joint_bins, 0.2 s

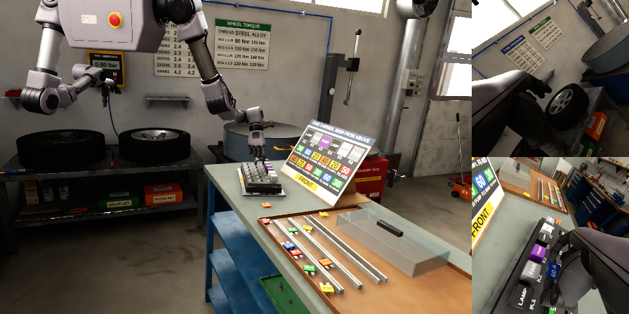R joints 15 18 59 0 -109 166, 337 -497 88, 2 -14 -99, -99 -12 0, 13, tips 15 27 108, 23 65 109, 5 45 63, -12 42 56, -28 40 51. L joints -25 5 135 0 -45 -2, 408 288 310, 47 8 -88, -88 10 -46, 96, tips 15 12 123, 26 -105 124, 5 -106 125, -16 -106 122, -40 -102 103. Torso joints 714. Base. Camera -1001 -590 508, 94 15 -29, 18 -98 5

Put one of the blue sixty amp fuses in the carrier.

126 126 132 123 126 127 0 128 127 128 128 130 129 128 128 128 128 128 128 128 128 128 128 128 128 128 128 128 255 128 128 128 128 128 128 128 128 128 128 128 128 128 128 128 128 128 128 128
